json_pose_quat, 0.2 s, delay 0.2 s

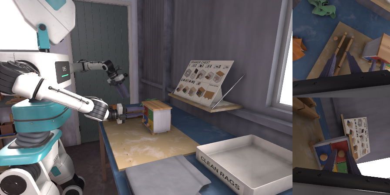R 549 176 118, 98 21 0, 7 -35 93, 33. L 449 363 182, 45 14 -88, 69 -69 24, 40. Base. Camera 411 -871 448, 15 96 -22, 99 -16 0
{"right": {"position": [0.549, 0.176, 0.118], "rotation": [0.338, 0.538, 0.457, 0.623], "gripper": 0.033}, "left": {"position": [0.449, 0.363, 0.182], "rotation": [0.029, 0.887, 0.394, 0.240], "gripper": 0.040}, "base": [0.000, 0.000, 0.000]}

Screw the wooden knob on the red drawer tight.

{"right": {"rotation": [0.482, 0.407, 0.578, 0.518], "gripper": 0.016}, "left": {"position": [0.449, 0.363, 0.181]}}
